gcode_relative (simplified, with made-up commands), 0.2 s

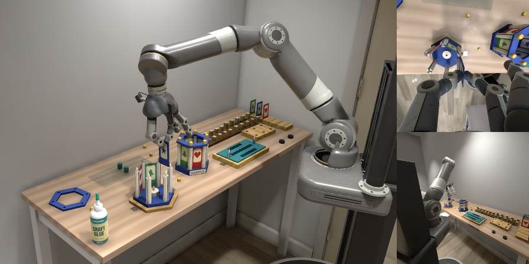R 616 198 206, -8 -10 -99, -41 -90 12, 0, tips 0 -11 175, 30 95 176, 0 9 178, -30 95 176. Base. Camera 173 1352 788, 25 -88 -40, -96 -29 4

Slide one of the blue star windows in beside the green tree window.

G91 G1 X-2.5 Y1.2 Z-3.6 A-0.7 B-1.5 C0.0 S0.0
